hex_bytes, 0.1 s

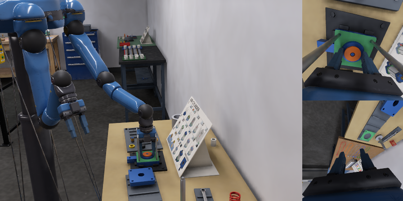R -291 511 1142, 32 86 -40, 79 0 62, 43. L -46 785 1485, 0 100 0, 100 0 9, 54. Base. Camera 843, -1 32 95, 100 3 0

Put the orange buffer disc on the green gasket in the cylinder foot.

8008008008008008008A180080080080080080062C800800800
